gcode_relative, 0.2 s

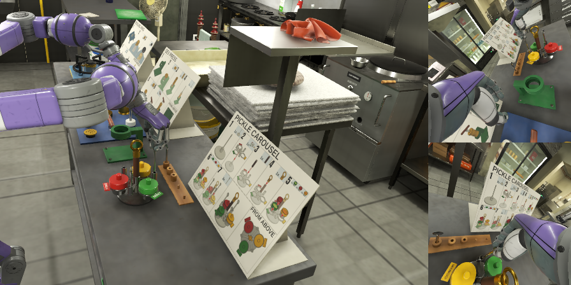R 550 -148 177, -4 -4 -100, 77 -64 0, 0, tips 15 37 124, 24 52 126, 7 53 125, -10 40 61. L 538 221 202, 0 0 -100, -66 75 -1, 33, tips 15 -23 124, 24 -70 125, 6 -70 125, -10 -40 66. Base. Camera 250 -1068 748, 41 77 -49, 90 -42 11

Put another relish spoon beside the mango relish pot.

T1 G91 G1 X0.6 Y0.7 Z-0.4 A0.0 B0.0 C0.0 S0.0
